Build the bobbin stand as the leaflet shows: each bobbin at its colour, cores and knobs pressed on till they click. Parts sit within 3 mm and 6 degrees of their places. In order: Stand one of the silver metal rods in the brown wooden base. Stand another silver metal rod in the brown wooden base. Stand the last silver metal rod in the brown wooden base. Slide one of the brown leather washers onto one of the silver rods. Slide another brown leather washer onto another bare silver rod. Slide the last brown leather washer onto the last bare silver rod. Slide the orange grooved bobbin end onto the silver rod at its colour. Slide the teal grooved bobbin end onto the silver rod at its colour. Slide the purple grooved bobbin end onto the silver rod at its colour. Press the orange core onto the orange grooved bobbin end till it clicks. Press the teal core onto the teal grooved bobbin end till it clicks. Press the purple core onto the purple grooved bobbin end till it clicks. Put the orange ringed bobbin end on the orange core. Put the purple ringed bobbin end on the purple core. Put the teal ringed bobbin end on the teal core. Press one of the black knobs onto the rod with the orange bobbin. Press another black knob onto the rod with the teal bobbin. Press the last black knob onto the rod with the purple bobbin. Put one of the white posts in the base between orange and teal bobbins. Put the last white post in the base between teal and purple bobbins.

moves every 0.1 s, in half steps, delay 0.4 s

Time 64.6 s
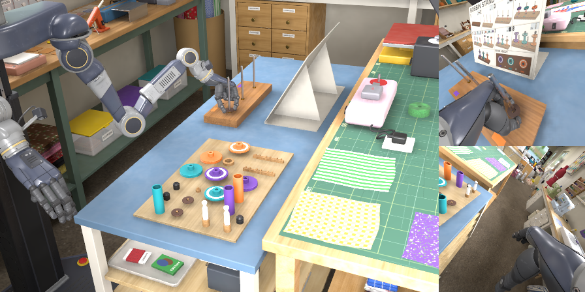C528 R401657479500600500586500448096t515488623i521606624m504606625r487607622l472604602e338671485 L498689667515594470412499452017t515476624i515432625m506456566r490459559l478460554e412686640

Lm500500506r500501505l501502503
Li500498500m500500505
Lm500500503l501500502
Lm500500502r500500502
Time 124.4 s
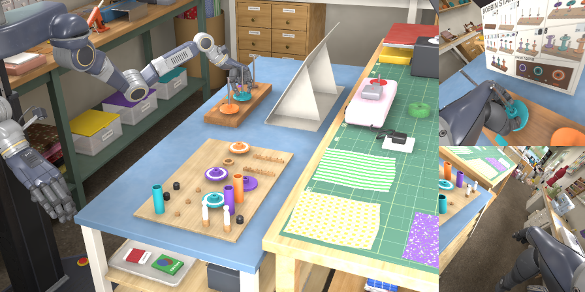C528 R401657479500600500586500448096t515488623i521606624m504606625r487607622l472604602e338671485 L512684694515595473412500453017t515476624i515430626m506458571r490461563l478461558e412667676

L496414498m500499501e519460523
L496400492e523452525
L495396482e525450519
L496410460m500500501e525460510
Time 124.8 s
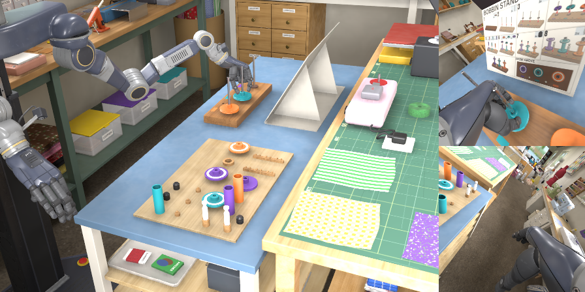C528 R401657479500600500586500448096t515488623i521606624m504606625r487607622l472604602e338671485 L512679694515595473412500453017t515476624i515430626m506457573r490460565l479461559e414664677

L496432432500498500500
L495464410
L496492400498498500500
L496514398498498500500
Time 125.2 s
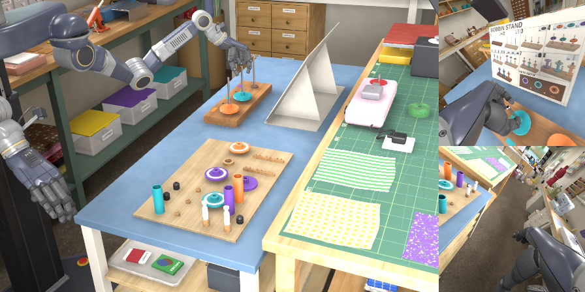C528 R401657479500600500586500448096t515488623i521606624m504606625r487607622l472604602e338671485 L511656689515595473412500453018t515476624i515430626m506457574r490460566l479461559e418654682

L494522397498498500500e510526473
L494524397498498500500
L494524399500496500500
L494524397
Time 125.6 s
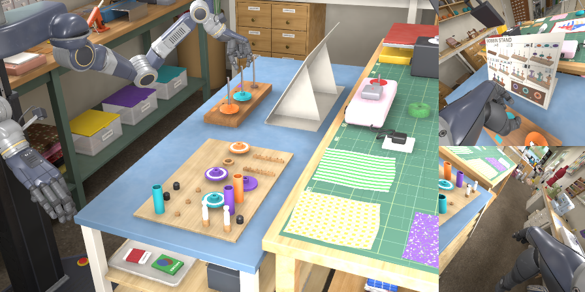C528 R401657479500600500586500448096t515488623i521606624m504606625r487607622l472604602e338671485 L511653671516595473413500451018t515476624i515430626m506457574r490460566l479461559e422657677

L496526398498498500500
L496526398498498500500e516514465
L494524399e518508465
L494524399500498500500e522508459
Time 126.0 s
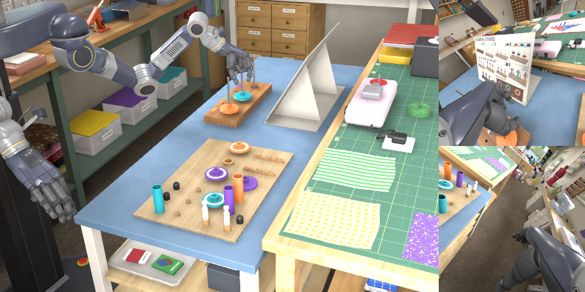C528 R401657479500600500586500448096t515488623i521606624m504606625r487607622l472604602e338671485 L510659646517595473414500449018t515476624i515430626m506457574r490460566l479461559e425663669

L496526398498496500500e525508455
L496526398e525506453
L496526400500498500500e523502451
L496524400500498498500e523500447
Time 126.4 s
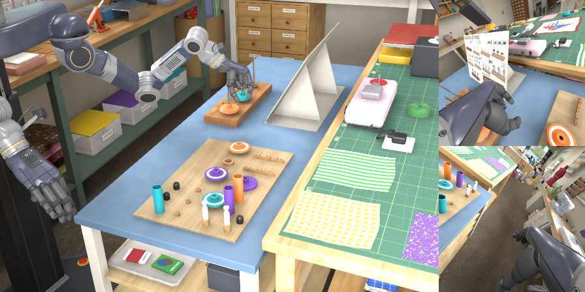C528 R401657479500600500586500448096t515488623i521606624m504606625r487607622l472604602e338671485 L510665624517595473415500447018t515476624i515430626m506457574r490460566l479461559e429665661

L494524399500498498500e523498445
L494526399498496500500e525496443
L496524400e524492439
L496524400500498498500e522490435
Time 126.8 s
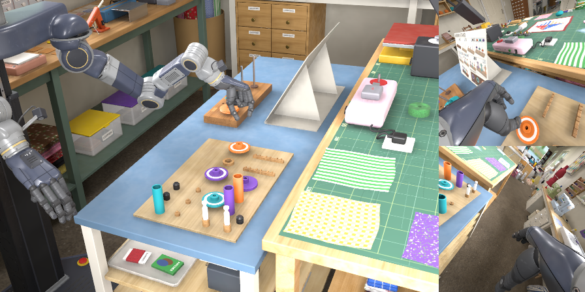C528 R401657479500600500586500448096t515488623i521606624m504606625r487607622l472604602e338671485 L510670604518594472416500446018t515476624i515430626m506457574r490460566l479461559e434666650

L496524400500498498500e518488433
L494526401e516486431
L496522406498498500500e514484431
L497522422e509486440
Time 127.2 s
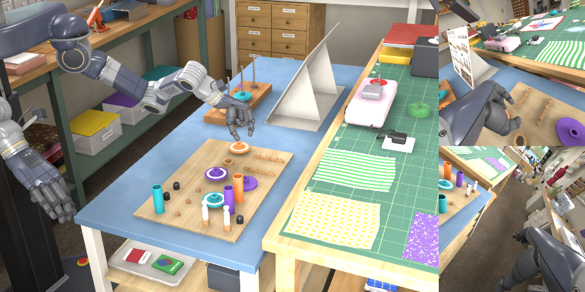C528 R401657479500600500586500448096t515488623i521606624m504606625r487607622l472604602e338671485 L509676582519594472417500444018t515476624i515430626m506457574r490460566l479461559e439664637

L497518444498498498500e505490456
L496512470
L497506490
L498500500500500500500
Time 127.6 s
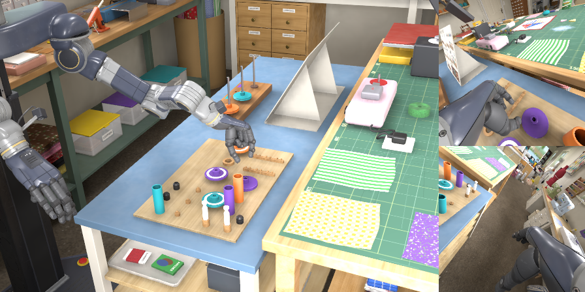C528 R401657479500600500586500448096t515488623i521606624m504606625r487607622l472604602e338671485 L509682559519594472418500442018t515476624i515430626m506457574r490460566l479461559e442661623

hold
hold
hold
hold
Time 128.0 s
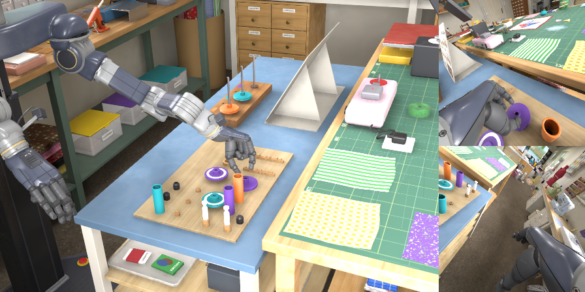C528 R401657479500600500586500448096t515488623i521606624m504606625r487607622l472604602e338671485 L508684554520594472419500442018t515476624i515430626m506457574r490460566l479461559e442661620

L500500504
hold
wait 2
L498516500
L500532500
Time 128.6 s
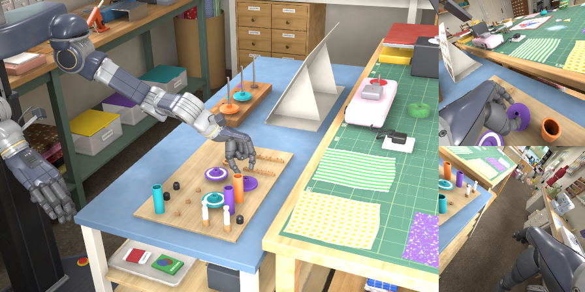C528 R401657479500600500586500448096t515488623i521606624m504606625r487607622l472604602e338671485 L508684555520594472419500442018t515476624i515430626m506457574r490460566l479461559e442661620

L500536500
L500528500
L498516502
hold
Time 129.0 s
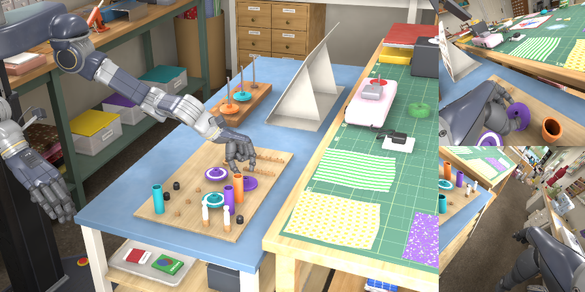C528 R401657479500600500586500448096t515488623i521606624m504606625r487607622l472604602e338671485 L509689554520594472419500442018t515476624i515430626m506457574r490460566l479461559e441662620

hold
Lt500497500i500505500
Lt500496500i500506500
Li501506500
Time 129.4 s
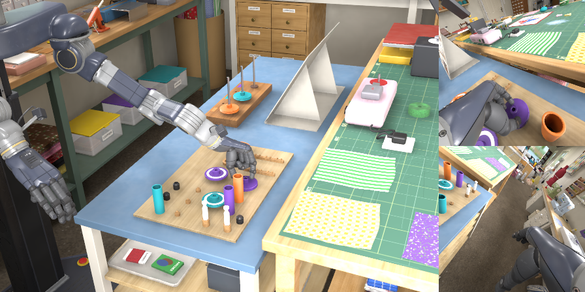C528 R401657479500600500586500448096t515488623i521606624m504606625r487607622l472604602e338671485 L509692554520594472419500442018t515476624i515430626m506457574r490460566l479461559e440664620

Lt500497501i501506500
Lt500497501i501506500
Lt499496500i500506500
Lt500494499i500501499
Lt500497499i500504499
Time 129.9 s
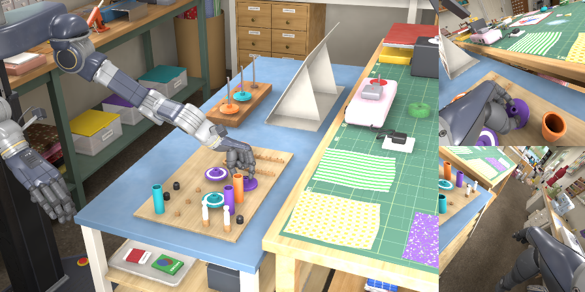C528 R401657479500600500586500448096t515488623i521606624m504606625r487607622l472604602e338671485 L509692554520594472419500442011t515472624i516436626m506457574r490460566l479461559e440664620

L498498500t500492498i501509497m500500499r500500499
L498488502t501488497i502515496m500500497r500500497l500500497
L498476502t501485495i503517494
L500464502t502484495i503515494m500500497r500500497
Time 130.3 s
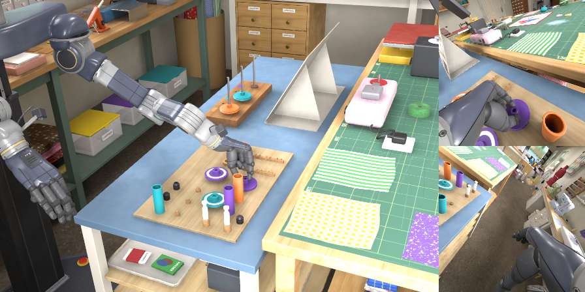C528 R401657479500600500586500448096t515488623i521606624m504606625r487607622l472604602e338671485 L509692554520594472419500442007t515469625i516439626m506457574r490460566l479461559e440664620

L498458500i503515495m500500497r500500497l501499498
L498458500m500500497l501499498
L500466502m500500497r500500497l501499498e512480497
L500480502m500500497r500500497l500500498
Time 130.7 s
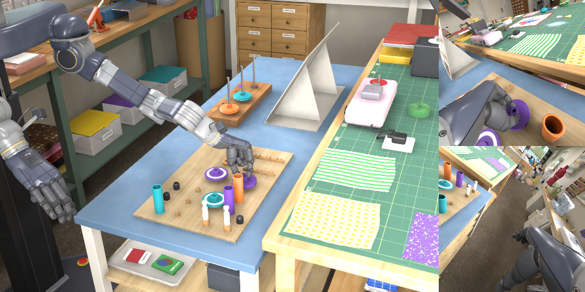C528 R401657479500600500586500448096t515488623i521606624m504606625r487607622l472604602e338671485 L509687554520594472419500442005t515469624i516442625m507456571r490460562l479461556e441663620

hold
Lm500500497r500499498l500500498
hold
L498496506
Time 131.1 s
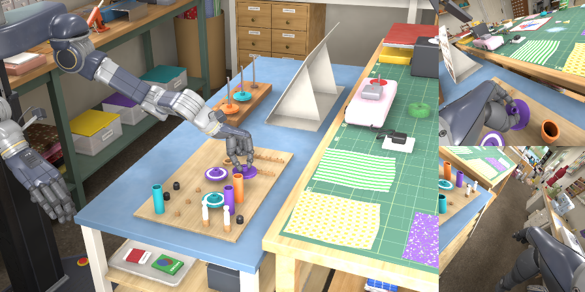C528 R401657479500600500586500448096t515488623i521606624m504606625r487607622l472604602e338671485 L509681554520594472419500442005t515469624i517441626m507456567r490460560l479460554e443659619

L499486522t503485496m500499498r499499499l500499499
L501476544
L506466570500498500500
L507460591r500499499
L508458601500498500500e500500562
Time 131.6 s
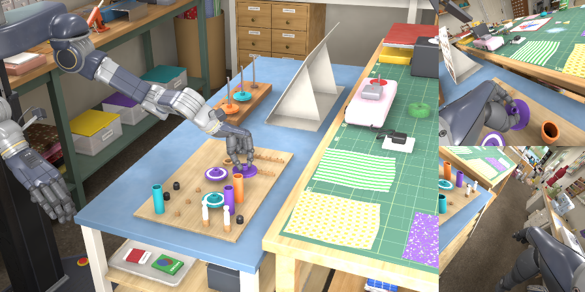C528 R401657479500600501586500448096t515488623i521606624m504606625r487607622l472604602e338671485 L509680556520594472419500442005t515469624i517441626m507456564r490459557l479459552e443659621

L508458601e498496562
L508456601500498500500e497494558
L506458601500496502500e493494554
L506458603e493492552
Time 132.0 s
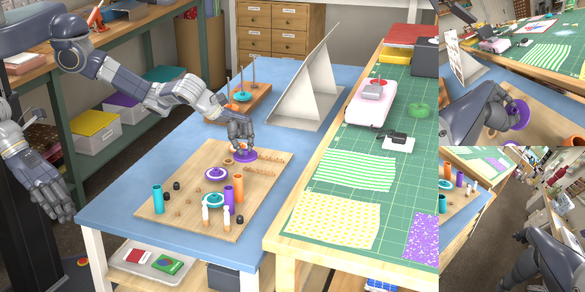C528 R401657479500600501586500448096t515488623i521606624m504606625r487607622l472604602e338671485 L510673571521594472419500441006t515469625i517441626m507455563r490458557l478459551e442661632

L508458603502498500500e491490552
L508460603e491490550
L506462603500498500500e489488549
L506464605500496500500e487488547
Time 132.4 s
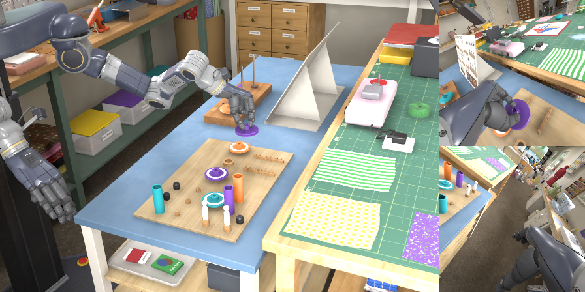C528 R401657479500600500586500448096t515488623i521606624m504606625r487607622l472604602e338671485 L512664593520594473421500439006t515469625i517441626m507455563r490458556l478459551e441660645

L508468605e487486545
L508472605502498500500e485486543
L508472607502496500500t503484495r500499499e484486541
L508476607e484486541
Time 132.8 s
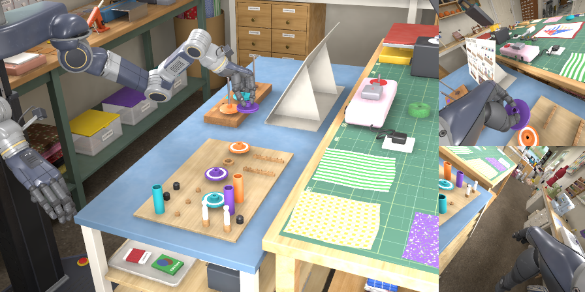C528 R401657479500600500586500448096t515488623i521606624m504606625r487607622l472604602e338671485 L514656616521594474421500438006t515469625i517441626m507455563r490458556l478459551e438657656

L506480607500498500500e484486539
L506480607500496500500e484484535
L508484607e484482533
L508488607e484482531
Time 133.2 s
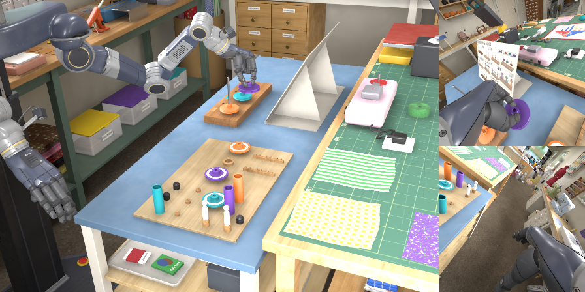C528 R401657479500600500586500448096t515488623i521606624m504606625r487607622l472604602e338671485 L516649642521594475423500436006t516469624i517441626m507455563r490457556l478459551e434655666

L506492609500498500500e484482529
L506494609502496498500e486480527
L508496609502496498500e488478525
L508496609
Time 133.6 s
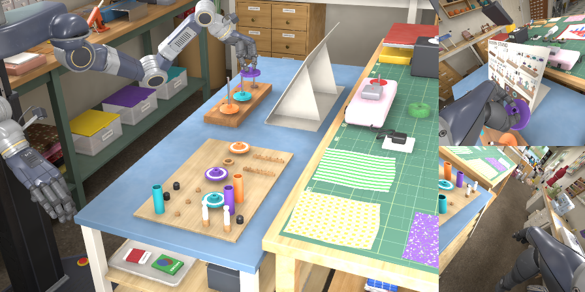C528 R401657479500600500586500448096t515488623i521606624m504606625r487607622l472604602e338671485 L518646666521595475424500435006t516469624i517441626m507455563r490457556l478459551e430651673

L506498607500498500500
L506498607500496500500
L508498607
L506498605502496498500
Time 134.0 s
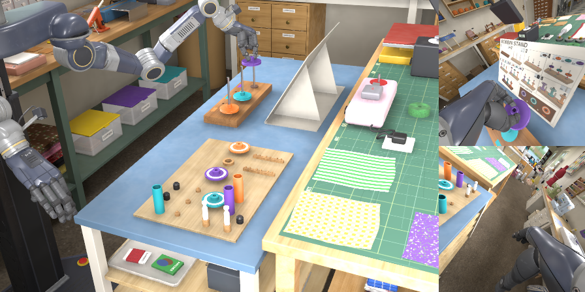C528 R401657479500600500586500448096t515488623i521606624m504606625r487607622l472604602e338671485 L520646687521595476425500434006t516469624i517441626m507455563r490457556l478459551e428646679

L504502594
L504518564t503485496i501516494
L502530530
L500522508502498500500
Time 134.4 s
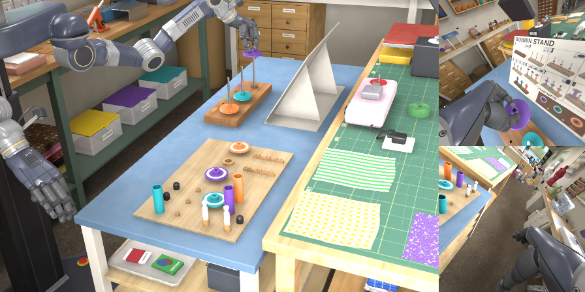C528 R401657479500600500586500448096t515488623i521606624m504606625r487607622l472604602e338671485 L522646711521595476426499433006t516469624i517441626m507455563r490457556l478459551e429636682

hold
hold
hold
hold
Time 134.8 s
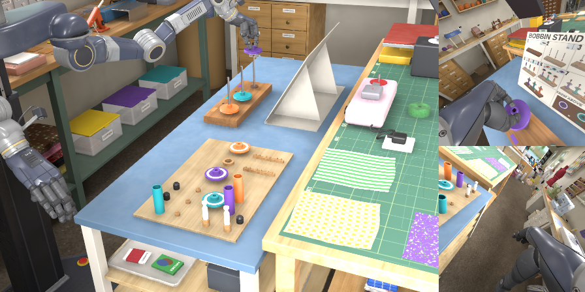C528 R401657479500600500586500448096t515488623i521606624m504606625r487607622l472604602e338671485 L523651723522595476427500432006t517469625i516441626m507455563r490457556l478459551e429633683

hold
hold
L498496496t500485495
hold
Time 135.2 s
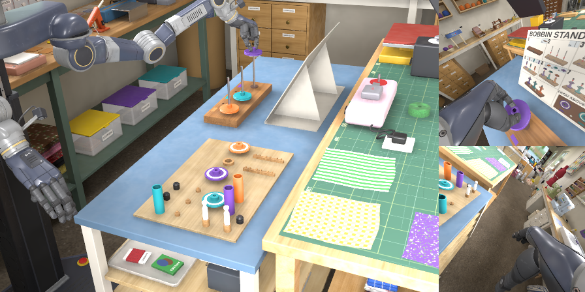C528 R401657479500600500586500448096t515488623i521606624m504606625r487607622l472604602e338671485 L523651723522595477427500431006t518469625i516441626m507455563r490457556l478459551e429634683

hold
L496498500
hold
hold
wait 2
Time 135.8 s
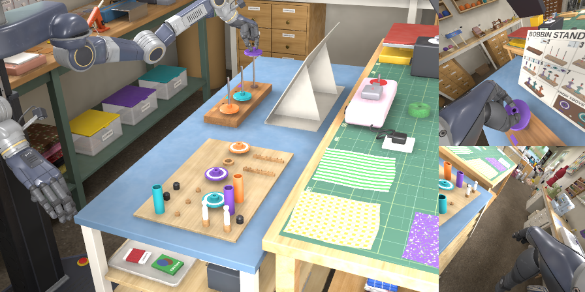C528 R401657479500600500586500448096t515488623i521606624m504606625r487607622l472604602e338671485 L523651722522595477427500431006t517469625i516441626m507455563r490457556l478459551e429634683

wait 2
L498502498500500498500
L498508498500500494500
L498514498
L498520500
L498534500e492518500
L496554498t500485496i503516494e488530499
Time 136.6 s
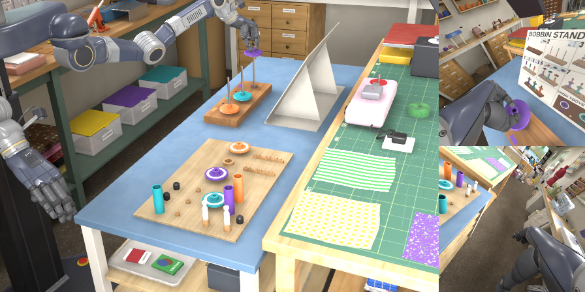C528 R401657479500600500586500448096t515488623i521606624m504606625r487607622l472604602e338671485 L523653722524594477427502431006t517469625i516441626m507455563r490457556l478459551e428636683

L496578500
L498594500
L498590500
L498574500
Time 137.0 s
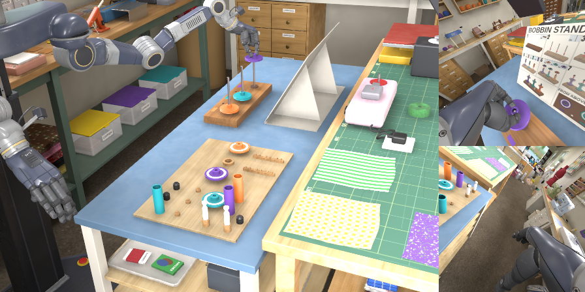C528 R401657479500600500586500448096t515488623i521606624m504606625r487607622l472604602e338671485 L524660722524594477427502431006t516469625i516441626m507455563r490457556l478459551e427641682

L496552500
L496534498
L496516498
hold
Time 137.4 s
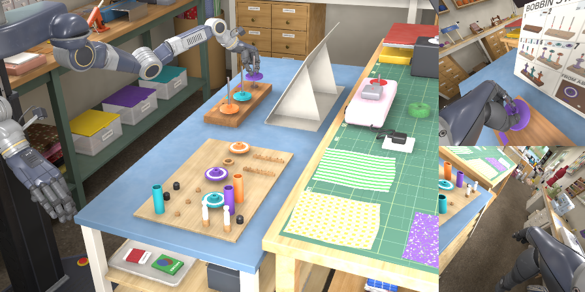C528 R401657479500600500586500448096t515488623i521606624m504606625r487607622l472604602e338671485 L524681722524594477427502431006t515469625i516442626m507455563r490457556l478459551e425649680

hold
L498498500t502487496i502513495
Lt501494498i501506498
Lt500501500i500499500
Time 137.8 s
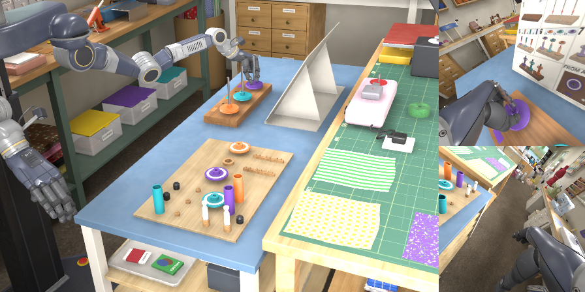C528 R401657479500600500586500448096t515488623i521606624m504606625r487607622l472604602e338671485 L523684722524594477427502431006t515469625i516442626m507455563r490457556l478459551e424652679

Lt500502500i500498500
L498496500t500503500i500497500
Lt500504500i499496500
Lt500508500i499491500m500500502r500502504l500500502
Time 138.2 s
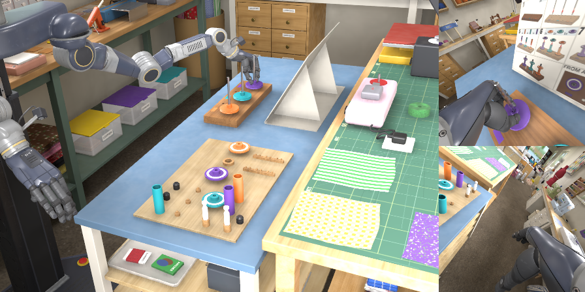C528 R401657479500600500586500448096t515488623i521606624m504606625r487607622l472604602e338671485 L524685722524594477427502431007t515470625i516441626m507455563r490457556l478459551e424651679

Lt500504500m500501507r500501504l500501503
Lt500501500m500500505r500502507l501502506
Lm500500506
Lm500500505r500500503l500500503
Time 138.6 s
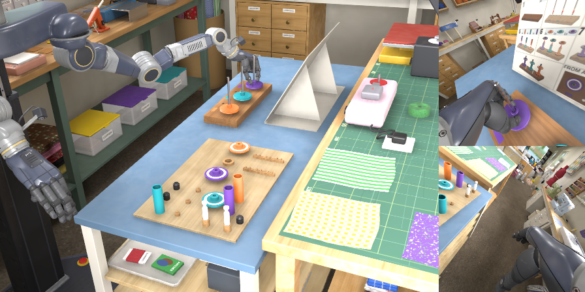C528 R401657479500600500586500448096t515488623i521606624m504606625r487607622l472604602e338671485 L524684722524594477427502431015t515475625i516435626m507455563r490458557l478459552e424651679

Lm500501504r500500502l500500502
L496496498m499500502r500500502l500500502
L496478498m499500501
L498452500m500500501r500500502
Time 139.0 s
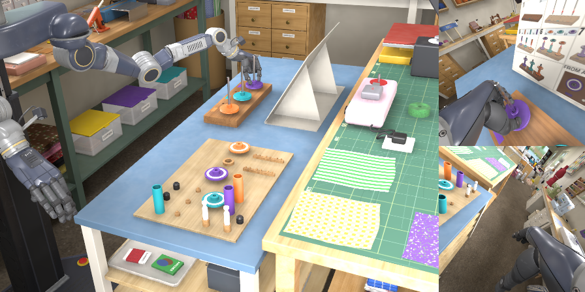C528 R401657479500600500586500448096t515488623i521606624m504606625r487607622l472604602e338671485 L524684722524594477427502431018t515476625i515430626m507456571r490459563l479460557e424651679

L498422500
L496402498e509456517
L495392486500502500500e505456516
L494394472t500501500i500499500
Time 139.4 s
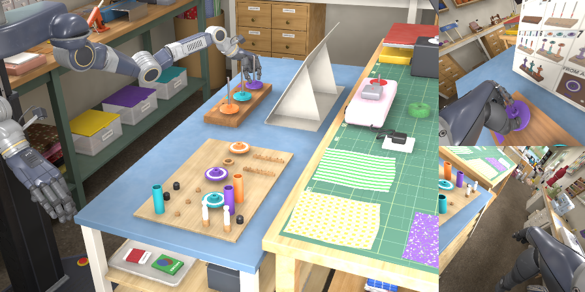C528 R401657479500600500586500448096t515488623i521606624m504606625r487607622l472604602e338671485 L524678722524594477427502431018t515476625i515430626m506457574r490459566l479461559e425650679

L491414443500504502500t500503500i500497500
L489436417502506502500
L488468399502506502500
L486494391500506502500
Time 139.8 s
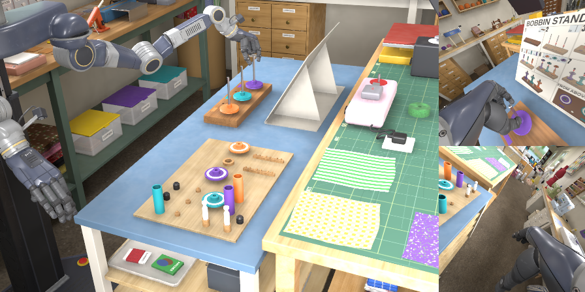C528 R401657479500600500586500448096t515488623i521606624m504606625r487607622l472604602e338671485 L523658719524594477427502432018t515476625i515430626m507457574r490459566l479460559e426642682

L486510389498508502500e495542482
L486514389500508502500e497538480
L484514389500508502500e501534476
L485514387500508502500e504532472
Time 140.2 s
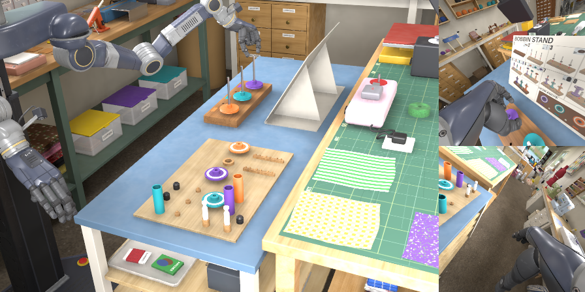C528 R401657479500600500586500448096t515488623i521606624m504606625r487607622l472604602e338671485 L521650699522595478424502435022t515479625i515427626m507457574r490459566l479460559e426647680

L487514387500508502500e508528472
L486514389500506502500e510524471
L486514391500506502500e512520469
L486512391500508500500e514516467
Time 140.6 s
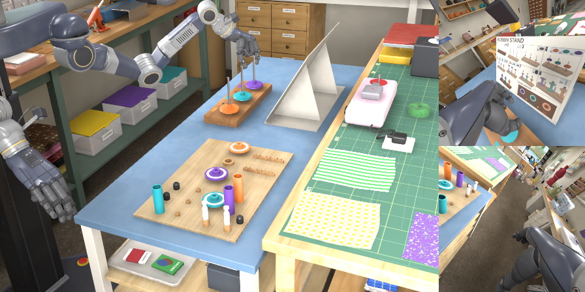C528 R401657479500600500586500448096t515488623i521606624m504606625r487607622l472604602e338671485 L518653675520595477421502439022t515479625i515427626m507457574r490459566l479460559e426654675

L486514391500508502500e518514465
L486512389500508502500e520510463
L486512389500508502500e522508461
L486512391500506500500e522504459
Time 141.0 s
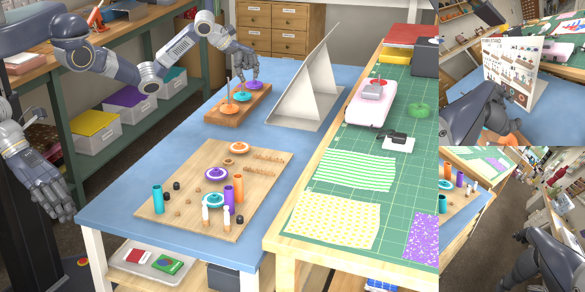C528 R401657479500600500586500448096t515488623i521606624m504606625r487607622l472604602e338671485 L516656648518595476417502444022t515479625i515427626m507457574r490459566l479460559e428659668

L486512393500506500500e525502457
L486512391500508502500e525500453
L486514391500508502500e527498451
L486514391502506500500e525494449
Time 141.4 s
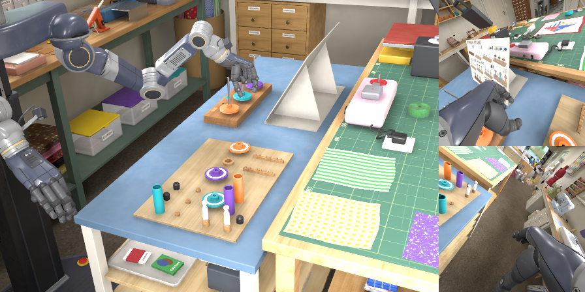C528 R401657479500600500586500448096t515488623i521606624m504606625r487607622l472604602e338671485 L513659626517596476415501447022t515479625i515427626m507457574r490459566l479460559e433661660

L486512391502506500500e525492445
L486510391500506500500e525490441
L484514391500508502500e524490439
L486514391500508500500e520488435
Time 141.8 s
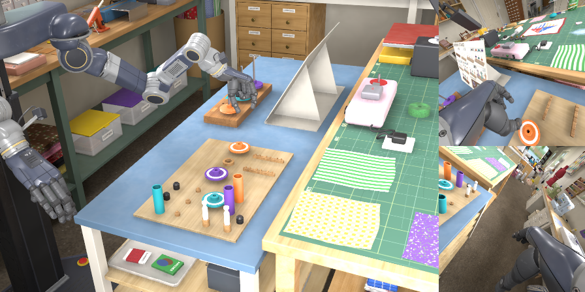C528 R401657479500600500586500448096t515488623i521606624m504606625r487607622l472604602e338671485 L510663599514596476412501452022t515479625i515427626m507457574r490459566l479460559e438661650

L486512391500506500500e518484433
L486512393500506500500
L486512393500506500500
L486512393500508500500
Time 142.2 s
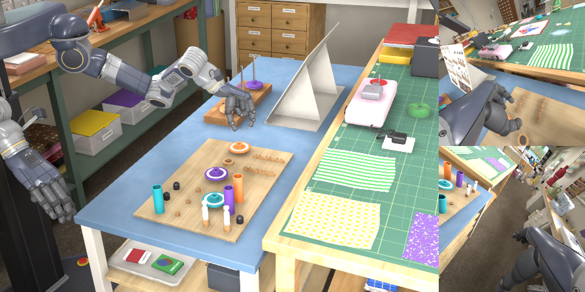C528 R401657479500600500586500448096t515488623i521606624m504606625r487607622l472604602e338671485 L508666575512596476410501457022t515479625i515427626m507457574r490459566l479460559e443658637

L486512395500508500500
L486512399500506500500e502472426
L489510419500504500500
L493512446500504500500
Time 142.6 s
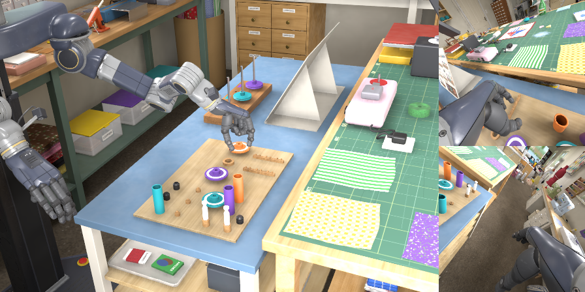C528 R401657479500600500586500448096t515488623i521606624m504606625r487607622l472604602e338671485 L506669554511596476408500461022t515479625i515427626m507457574r490459566l479460559e446655621

L496508474
hold
hold
hold
